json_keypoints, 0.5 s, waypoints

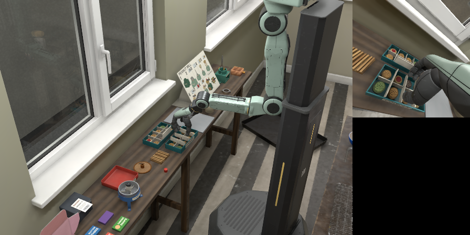R 463 125 71, -2 0 -100, 100 -3 -2, 50, tips 19 22 149, 31 91 150, 8 91 150, -13 49 79. Camera -584 1530 1321, 51 -66 -55, -79 -61 -1
{"arm": {"points": [465.5, 125.6, 190.7, 428.3, 126.5, 71.4, 497.9, 124.1, 70.0], "thumb": [19.4, 22.1, 148.7], "index": [30.7, 90.7, 150.3], "middle": [8.3, 90.9, 149.7], "ring": [-13.3, 48.5, 79.3]}}

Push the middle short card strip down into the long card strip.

{"arm": {"points": [465.8, 125.1, 170.7, 428.2, 126.8, 51.5, 498.0, 123.7, 49.9], "thumb": [19.5, 21.8, 148.7], "index": [30.7, 90.8, 150.3], "middle": [8.2, 90.4, 149.7], "ring": [-13.3, 47.9, 79.9]}}
